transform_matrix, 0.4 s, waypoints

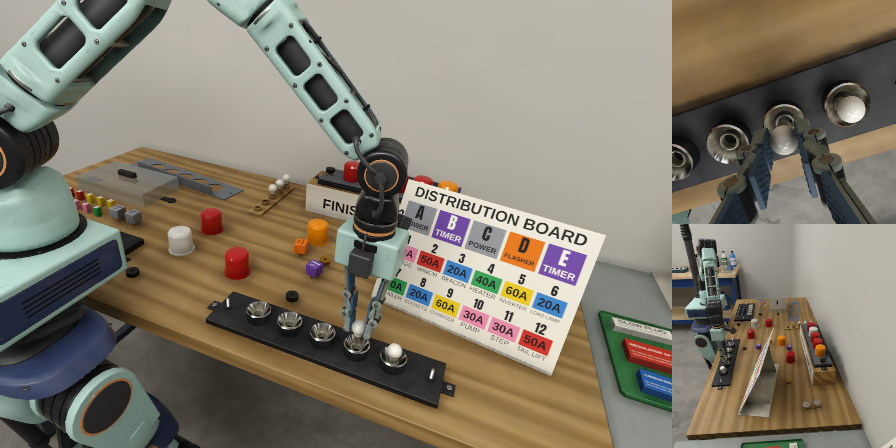R 199 -495 82, 0 1 -100, -6 -100 -1, 23. Base. Camera -302 -611 558, 82 29 -49, 37 -93 8
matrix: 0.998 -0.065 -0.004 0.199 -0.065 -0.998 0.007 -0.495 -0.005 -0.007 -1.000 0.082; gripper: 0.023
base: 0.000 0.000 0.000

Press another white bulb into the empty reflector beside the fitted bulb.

matrix: 0.998 -0.065 -0.007 0.199 -0.065 -0.998 0.005 -0.495 -0.008 -0.004 -1.000 0.062; gripper: 0.012
